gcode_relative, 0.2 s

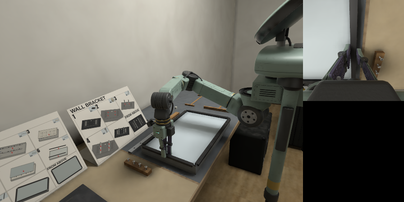R 505 343 59, 0 0 -100, 0 100 0, 16. Base. Camera 109 886 548, 60 -73 -34, -79 -61 -9

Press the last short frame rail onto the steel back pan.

G91 G1 X0.0 Y0.0 Z3.0 A0.0 B0.0 C0.0 S0.4
